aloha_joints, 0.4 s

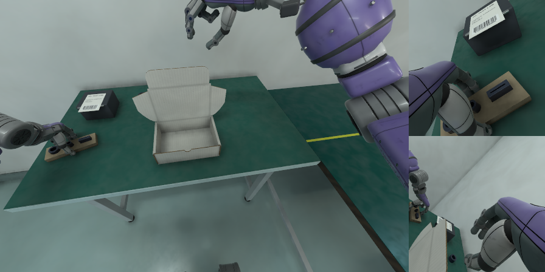R joints 100 38 -39 90 97 -65 -33, 596 -71 331, 31 41 -86, 24 84 49, 35, tips 15 22 124, 24 72 125, 6 72 125, -10 41 66. L joints 71 65 -50 90 45 -57 47, 571 421 15, 0 0 -100, -95 -32 0, 53, tips 15 -12 124, 24 -80 126, 6 -81 125, -10 -40 66. Torso joints 384. Base. Camera 176 -12 458, 63 -10 -77, -16 -99 0
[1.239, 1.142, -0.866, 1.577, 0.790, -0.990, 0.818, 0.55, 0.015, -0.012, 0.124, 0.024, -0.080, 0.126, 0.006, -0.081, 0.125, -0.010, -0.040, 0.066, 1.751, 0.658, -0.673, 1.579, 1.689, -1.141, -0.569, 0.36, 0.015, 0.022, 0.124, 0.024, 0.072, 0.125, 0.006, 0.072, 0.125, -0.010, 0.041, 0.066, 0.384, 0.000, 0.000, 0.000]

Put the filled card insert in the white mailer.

[1.255, 1.156, -0.854, 1.600, 0.810, -1.022, 0.810, 0.38, 0.016, -0.032, 0.122, 0.023, -0.069, 0.125, 0.006, -0.071, 0.123, -0.010, -0.040, 0.062, 1.750, 0.658, -0.673, 1.580, 1.690, -1.141, -0.568, 0.37, 0.015, 0.022, 0.124, 0.024, 0.072, 0.125, 0.006, 0.073, 0.125, -0.010, 0.041, 0.065, 0.384, 0.000, 0.000, 0.000]
